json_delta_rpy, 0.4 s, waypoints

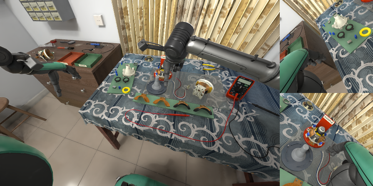R 569 40 163, 0 0 -100, 100 0 0, 96, tips 15 -12 123, 24 105 124, 6 106 125, -10 40 69, -21 38 65. L 400 451 171, 0 0 -100, -100 0 0, 96, tips 15 12 123, 21 -106 124, 4 -106 125, -13 -107 122, -28 -104 102. Base. Head 18 36. Camera 173 27 470, 63 25 -74, 30 -95 -6

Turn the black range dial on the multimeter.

{"right": {"position": {"x": 3.3, "y": -12.8, "z": -0.4}, "rotation": {"roll": -1.0, "pitch": -0.3, "yaw": 2.5}, "grip": 0.87, "thumb": {"thumb_x": 0.0, "thumb_y": 10.9, "thumb_z": 1.0}, "index": {"index_x": 0.0, "index_y": -14.0, "index_z": 1.0}, "middle": {"middle_x": 0.0, "middle_y": -11.0, "middle_z": 0.0}, "ring": {"ring_x": 0.3, "ring_y": 0.1, "ring_z": -1.9}, "little": {"little_x": 0.0, "little_y": 0.4, "little_z": -5.3}}, "left": {"position": {"x": 0.0, "y": -0.3, "z": -0.8}}, "base": {"forward": -0.5, "left": 0.6, "turn_left": 0.0}}
